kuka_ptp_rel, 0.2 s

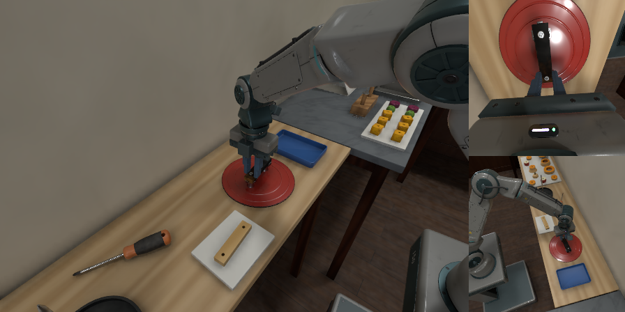R joints -30 39 -47 99 33 57 -118, 577 -31 64, 0 1 -100, -100 4 0, 21. Torso joints 482. Base. Camera 340 392 507, 44 -64 -63, -83 -55 -2

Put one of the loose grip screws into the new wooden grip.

PTP_REL {A1 -3.10, A2 2.48, A3 -5.52, A4 0.25, A5 4.80, A6 1.94, A7 20.25}
